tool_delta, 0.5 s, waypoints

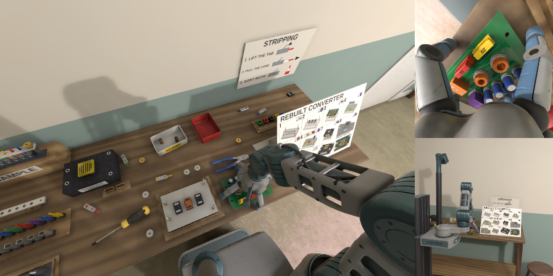R 159 680 190, -1 100 0, -36 0 93, 142, tips 0 -83 156, 108 0 150, 0 79 157, -109 0 150. Base. Head 70 58. Camera 696, 0 85 53, 100 0 0

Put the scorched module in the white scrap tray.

R500500491500500500497t500504501i500500500m500500500r500500500 B500500500 E500500
